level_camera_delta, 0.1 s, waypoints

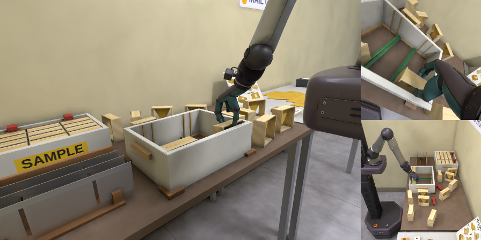R 158 237 690, 7 100 -7, -61 10 79, 35, tips 15 21 124, 23 71 125, 7 71 125, -10 43 56, -22 41 51. Base. Camera 1145, -1 31 95, 100 5 0

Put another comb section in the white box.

R500499500501500500486t500501500i500500500m500500500r500500500l500500500 B500500500
